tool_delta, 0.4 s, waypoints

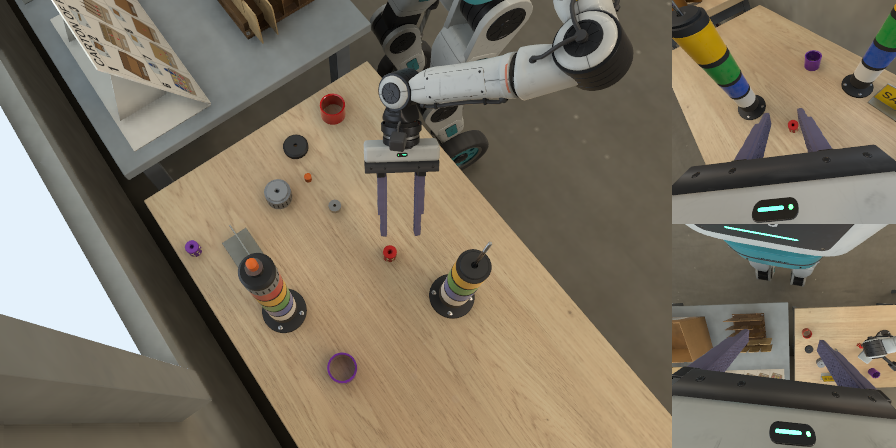R -18 650 840, 0 100 0, 41 0 -91, 128. L 78 1009 338, 1 71 -71, -100 0 -1, 50. Base. Camera 1132, -4 94 33, 100 4 0

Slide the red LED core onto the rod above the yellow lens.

R500500500500500500500 L464517546498500502500 B500500500
